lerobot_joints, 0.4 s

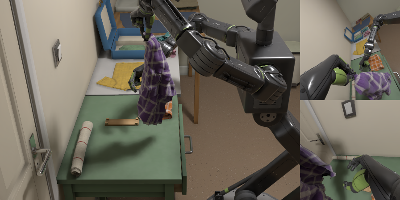R joints 92 54 -99 113 63 -26 92, 515 -67 990, -1 76 -65, 100 2 0, 40, tips 14 19 125, 24 75 126, 6 74 126, -10 40 66, -22 39 60. L joints 126 27 -85 70 128 -79 -16, 477 44 1281, 3 -9 -100, -34 93 -9, 0, tips 14 -38 125, 25 -48 125, 4 -49 125, -10 -43 55, -22 -42 51. Torso joints 385. Base. Camera 398 1498 1828, 4 -87 -50, -100 -3 -3
{"right_j1.pos": 91.7, "right_j2.pos": 54.0, "right_j3.pos": -99.4, "right_j4.pos": 112.7, "right_j5.pos": 62.6, "right_j6.pos": -25.8, "right_j7.pos": 92.2, "right_grip.pos": 42, "right_thumb_x.pos": 14.4, "right_thumb_y.pos": 19.1, "right_thumb_z.pos": 124.7, "right_index_x.pos": 24.1, "right_index_y.pos": 74.7, "right_index_z.pos": 125.6, "right_middle_x.pos": 5.9, "right_middle_y.pos": 74.3, "right_middle_z.pos": 125.7, "right_ring_x.pos": -9.9, "right_ring_y.pos": 40.3, "right_ring_z.pos": 65.7, "right_little_x.pos": -21.6, "right_little_y.pos": 38.9, "right_little_z.pos": 59.7, "left_j1.pos": 126.0, "left_j2.pos": 27.4, "left_j3.pos": -85.2, "left_j4.pos": 70.5, "left_j5.pos": 128.2, "left_j6.pos": -78.9, "left_j7.pos": -16.4, "left_grip.pos": 0, "left_thumb_x.pos": 13.7, "left_thumb_y.pos": -38.0, "left_thumb_z.pos": 125.4, "left_index_x.pos": 24.9, "left_index_y.pos": -47.7, "left_index_z.pos": 124.9, "left_middle_x.pos": 4.3, "left_middle_y.pos": -48.8, "left_middle_z.pos": 125.5, "left_ring_x.pos": -9.7, "left_ring_y.pos": -43.4, "left_ring_z.pos": 55.5, "left_little_x.pos": -22.0, "left_little_y.pos": -41.9, "left_little_z.pos": 50.9, "t1.pos": 385.2, "forward.pos": 0.0, "left.pos": 0.0, "turn_left.pos": 0.0}

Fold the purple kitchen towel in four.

{"right_j1.pos": 85.3, "right_j2.pos": 52.0, "right_j3.pos": -94.5, "right_j4.pos": 115.3, "right_j5.pos": 47.9, "right_j6.pos": -31.1, "right_j7.pos": 105.4, "right_grip.pos": 42, "right_thumb_x.pos": 14.6, "right_thumb_y.pos": 19.1, "right_thumb_z.pos": 124.7, "right_index_x.pos": 24.8, "right_index_y.pos": 75.1, "right_index_z.pos": 125.4, "right_middle_x.pos": 5.6, "right_middle_y.pos": 74.4, "right_middle_z.pos": 125.7, "right_ring_x.pos": -10.0, "right_ring_y.pos": 40.3, "right_ring_z.pos": 65.5, "right_little_x.pos": -21.3, "right_little_y.pos": 38.9, "right_little_z.pos": 59.7, "left_j1.pos": 126.0, "left_j2.pos": 27.3, "left_j3.pos": -85.0, "left_j4.pos": 70.3, "left_j5.pos": 128.1, "left_j6.pos": -79.1, "left_j7.pos": -16.3, "left_grip.pos": 0, "left_thumb_x.pos": 17.7, "left_thumb_y.pos": -63.2, "left_thumb_z.pos": 115.8, "left_index_x.pos": 20.7, "left_index_y.pos": -37.5, "left_index_z.pos": 120.8, "left_middle_x.pos": 4.8, "left_middle_y.pos": -38.5, "left_middle_z.pos": 119.7, "left_ring_x.pos": -9.8, "left_ring_y.pos": -43.0, "left_ring_z.pos": 55.5, "left_little_x.pos": -21.4, "left_little_y.pos": -41.2, "left_little_z.pos": 51.2, "t1.pos": 385.0, "forward.pos": -0.1, "left.pos": 0.2, "turn_left.pos": 0.0}
